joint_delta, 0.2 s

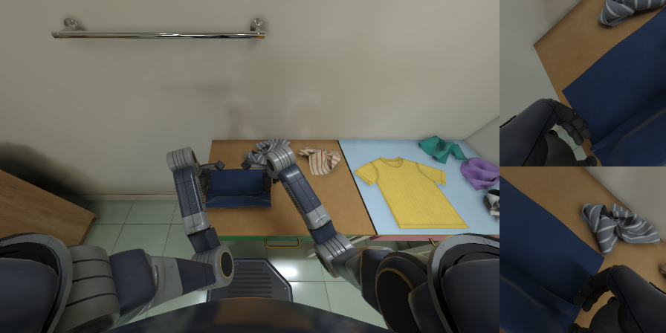R joints 9 22 -38 96 6 -100 30, 430 -73 832, -37 0 -93, 93 0 -37, 23, tips 15 28 124, 24 65 126, 6 65 125, -10 40 66, -21 39 59. L joints -54 26 66 101 -21 -96 -18, 429 181 831, -37 0 -93, -93 -1 37, 22, tips 15 -29 124, 24 -65 125, 6 -65 125, -10 -40 66, -21 -39 59. Torso joints 596. Base. Head 0 54. Camera 105 0 1447, 58 0 -81, 0 -100 0

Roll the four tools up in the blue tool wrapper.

R502495492517470529502499t500499500i500501499m500500500r500500500l500500500 L487491501519520535508501t500500500i500500500m500500500r500501500l500500500 B500500500 E499500
